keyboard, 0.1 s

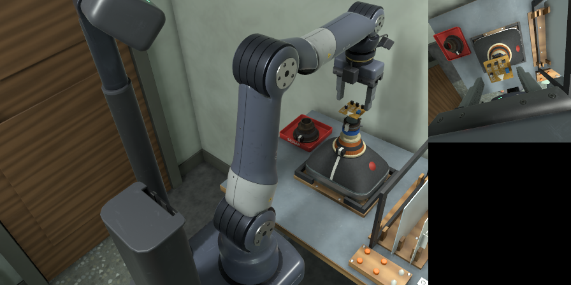R 282 655 861, -1 100 0, 69 1 -72, 70. Camera 960, -9 66 75, 99 13 0

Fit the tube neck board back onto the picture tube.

> a11 r12 s10
